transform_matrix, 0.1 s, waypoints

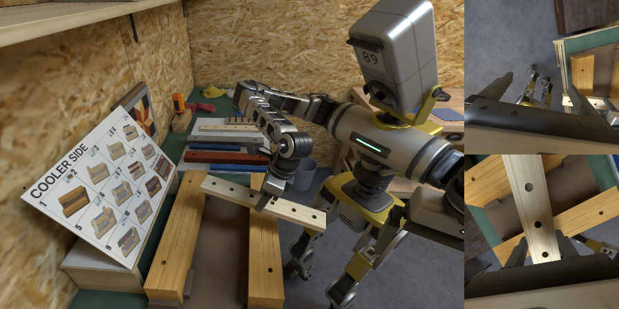R 424 -78 239, 19 -24 -95, -77 -64 1, 55. L 387 263 389, 0 1 -100, 46 -89 -1, 110. Base. Camera 729 268 737, -41 -69 -60, -85 52 -1
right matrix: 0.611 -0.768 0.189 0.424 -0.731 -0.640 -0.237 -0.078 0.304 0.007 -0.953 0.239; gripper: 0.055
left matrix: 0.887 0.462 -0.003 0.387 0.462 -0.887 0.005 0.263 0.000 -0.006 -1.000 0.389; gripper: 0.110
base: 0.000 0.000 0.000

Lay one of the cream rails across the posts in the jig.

right matrix: 0.602 -0.774 0.196 0.435 -0.736 -0.634 -0.239 -0.037 0.310 0.000 -0.951 0.239; gripper: 0.041
left matrix: 0.887 0.462 -0.003 0.387 0.462 -0.887 0.004 0.263 -0.001 -0.005 -1.000 0.389
